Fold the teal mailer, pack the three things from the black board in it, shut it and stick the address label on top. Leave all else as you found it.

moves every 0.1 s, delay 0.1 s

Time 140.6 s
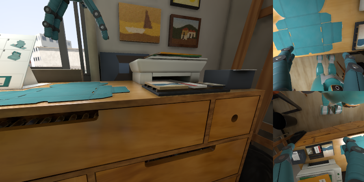C512 R549442284499600500400499495126t500425646i512574647m488574647e608410247 L459473325500600500600500505126t500575645i512426647m488426647e398427283 E497512

hold
R500498500e499496496 L500498500
R500493499e496487489 L500492500e499503504
R500485499501500500500e494478483 L500485499e499502507
R500479499e492472481 L500479499501500500500e500496505
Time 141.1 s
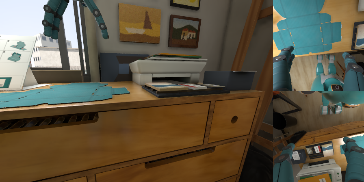C512 R549441284499600501400500495126t500425646i512574647m488574647e607407243 L459473324500600500600500505126t500575645i512426647m488426647e398431284 E497512

R500475499e490469481 L500474500e502491504
R501473499e490469482 L500473500e503488503
R501474499501500500500e491470484 L500474500e503484501
R500477499e494472487 L500477499e503483499
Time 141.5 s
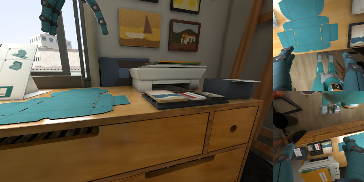C512 R549439282500600502400500495126t500425646i512574647m488574647e603403234 L459470323501600501600499505126t500575645i512426647m488426647e399435284 E497512

R500479499e496474492 L500478499501500500500e502482498
R500479500e497475494 L500478500e502481497
R500479500e498476495 L500479500e503481497
R500480499e499476496 L501479499e504481497
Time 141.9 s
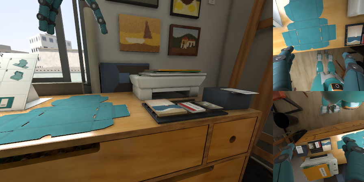C512 R549440280499600502400500495126t500425646i512574647m488574647e601403229 L459471322501600502600499505126t500575645i512426647m488426647e400437282 E497512

R500479499501500500500e500476496 L500479499e504480496
R500479500e499476496 L500479500e505480495
R500480500e499476497 L500480500e505481494
R500483501499500500500e499476499 L500483500e506482493
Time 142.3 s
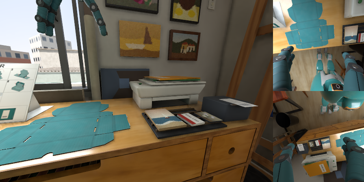C512 R549443279500600503400500495126t500425646i512574647m488574647e600404226 L460473320501600502600499506126t500575645i512426647m488426647e402440278 E497512

R500487503e498476499 L500489501499500500500e506484492
R500495504499500500500e498484501 L500498503e506492495
R499502504498500500500e499495504 L500505503499500500500e504502500
hold
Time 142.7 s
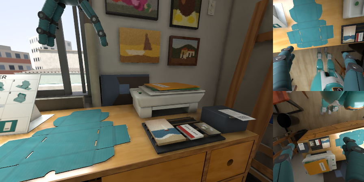C512 R549449279500600501400500495126t500425646i512574647m488574647e600407225 L460481320501600501600499506126t500575645i512426647m488426647e404445275 E497512

R500499501 L499499501500500500500
L500495499
hold
E501503
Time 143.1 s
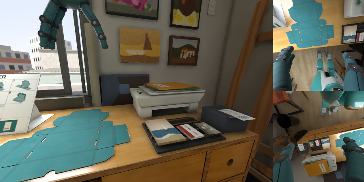C512 R549449279499600500400499495126t500425646i512574647m488574647e600406227 L460481320501600500600499506126t500575645i512426647m488426647e404446276 E497512

E506518
E512537
E514546
E511536
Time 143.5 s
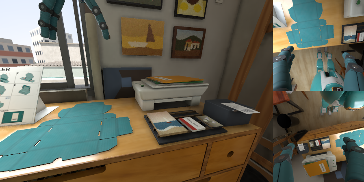C517 R551447278499600500400499498126t500425646i512574647m488574647e600404224 L462479321501600500600499503126t500575645i512426647m488426647e406444279 E498517

hold
hold
hold
hold
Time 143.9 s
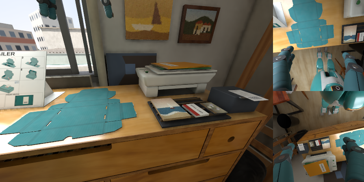C523 R552445277499600500400499501126t500425646i512574647m488574647e600402221 L465476323501600500600499500126t500575645i512426647m488426647e407442282 E500523

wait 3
B496504505
B488511514
B479519523
B472525531
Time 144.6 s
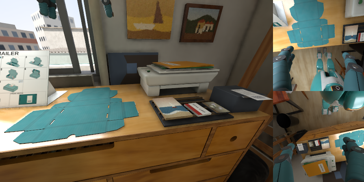C523 R553445277499600500400499501126t500425646i512574647m488574647e597402220 L465476323500600500600500500126t500575645i512426647m488426647e404442278 E500523

B468529535
B467529536
B470526533
B475522528
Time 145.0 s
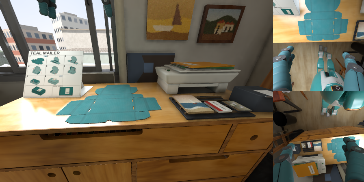C523 R552445277500600500400500501126t500425646i512574647m488574647e598402221 L465476323501600500600499500126t500575645i512426647m488426647e405442279 E500523

B483515520
B493507509
hold
hold
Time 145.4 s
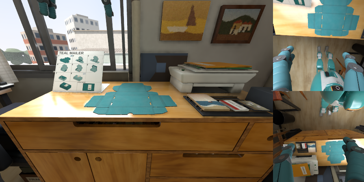C523 R552445277500600500400500501126t500425646i512574647m488574647e600402222 L465476323501600500600499500126t500575645i512426647m488426647e408442282 E500523

hold
hold
hold
hold
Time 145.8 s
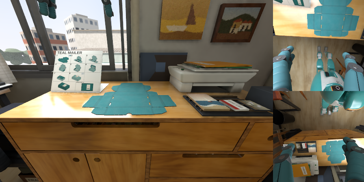C523 R552445277499600500400499501126t500425646i512574647m488574647e600402221 L465476323501600500600499500126t500575645i512426647m488426647e407442282 E500523

hold
hold
hold
hold
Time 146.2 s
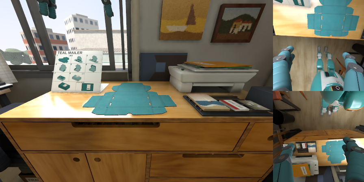C523 R552445277499600500400499501126t500425646i512574647m488574647e599402221 L465476323501600500600499500126t500575645i512426647m488426647e407442281 E500523

R500500500 L500500500
R500501502501499502500
R501501503502498504500
R501500505502497506500e508504497
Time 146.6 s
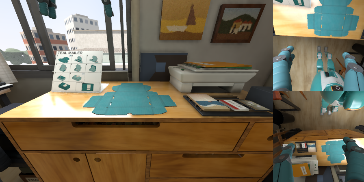C523 R552445277498600501400498500126t500425646i512574647m488574647e601403221 L465476323501600500600499500126t500575645i512426647m488426647e407442282 E500523

R501500507503495509500e510505495
R501501509505494511500e514508494
R501501510507493513500e517511494
R501500512508492515500e520513494
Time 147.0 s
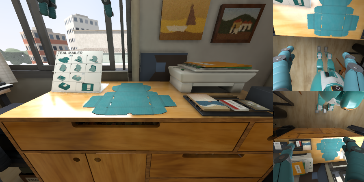C523 R552445281483598506402484492126t500425646i512574647m488574647e607406219 L465476323501600500600499500126t500575645i512426647m488426647e407442282 E500523

R501498515510492517500e522516494
R501497517512491518500e524518494
R502497519514491519500e525522495
R502494521517491520500e526526495
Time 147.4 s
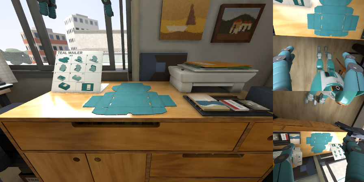C523 R552444288457589518411462475126t500425646i512574647m488574647e617414216 L465476323501600500600499500126t500575645i512426647m488426647e407442281 E500523

R502494522518492521500e527530497
R503492524521492522500e527533498
R504490526523494522500e526536500
R505491528524496521500e525541504
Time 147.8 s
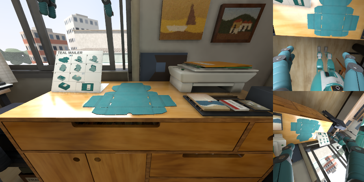C523 R553440298429562533430447451126t500425646i512574647m488574647e628428215 L465476323501600500600499500126t500575645i512426647m488426647e407442282 E500523

R506491529525498521500e523544507
R507493531525501521500e521547508
R507494532525504520500e516548513
R505496532525506519500e512551518
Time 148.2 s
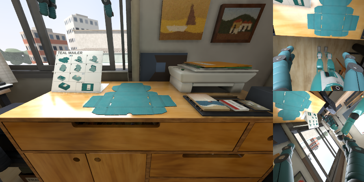C523 R555436311415522549447450431126t500425646i512574647m488574647e636447220 L465476323501600500600499500126t500575645i512426647m488426647e407442282 E500523

R504502533522509518500e508552521
R501507534520512516500e502553525
R496512534517515513500e497551527
R490515531513516510500e491548529
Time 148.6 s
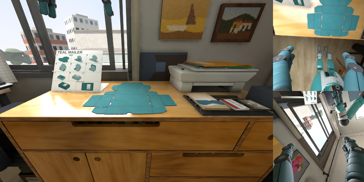C523 R556436326423483562448461424126t500425646i512574647m488574647e638469230 L465476322501600500600499500126t500575645i512426647m488426647e407441281 E500523

R484523530509516508500e486547532
R480522527507517505500e481542533
R479522525503518501500e478535532
R481519521501519498500e477529530
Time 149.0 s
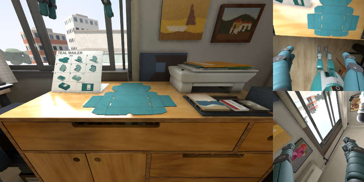C523 R549445339443467575434464434126t500425646i512574647m488574647e630488245 L465476323501600500600499500126t500575645i512426647m488426647e407442281 E500523

R486516517499520495500e477523527
R494513515497520493500e479518523
R501511513495520492500e480514520
R506513512493520492500e481511518
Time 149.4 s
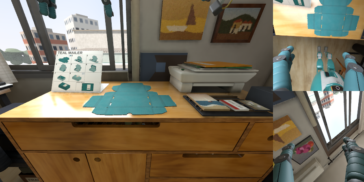C523 R545451347464473589415469457126t500425646i512574647m488574647e620497255 L465476323501600500600499500126t500575645i512426647m488426647e407442282 E500523

R509514510491519491500e482508516
R511518508488517490500e483507515
R510524508484515490500e484506515
R505533508480512490500e482504516
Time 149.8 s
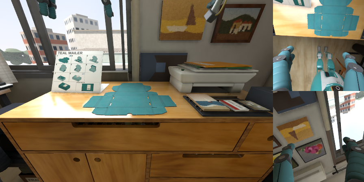C523 R549459352487491599404477485126t500425646i512574647m488574647e613500262 L465476323501600500600499500126t500575645i512426647m488426647e407442282 E500523

R496544508475507491500e481501517
R486555506470502492500e479499519
R479559503470498493500e480498518
R475555500472496495500e482495516
